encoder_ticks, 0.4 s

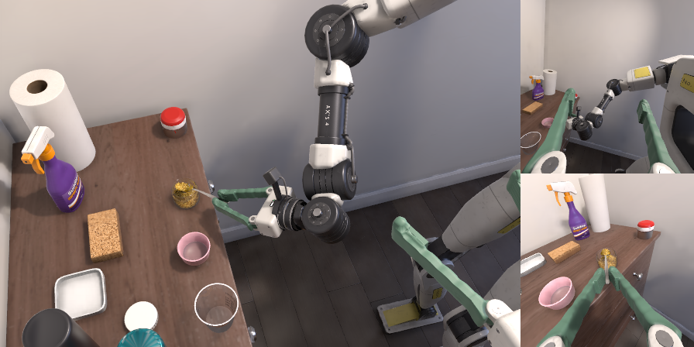R joints 73 12 -110 73 21 -102 -70, 633 -217 61, 68 -64 -37, -68 -73 0, 7. L joints 49 60 -20 127 -39 32 -99, 427 142 483, 5 -100 -7, -99 -6 15, 124. Torso joints 536. Camera 706 338 905, -16 -57 -80, -96 28 0
2880,2182,795,2879,2292,888,1252,7,2608,2728,1816,3493,1601,2413,924,124,536

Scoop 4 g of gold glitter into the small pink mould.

2917,2100,662,2817,2274,828,1327,0,2607,2729,1817,3493,1602,2414,924,124,536
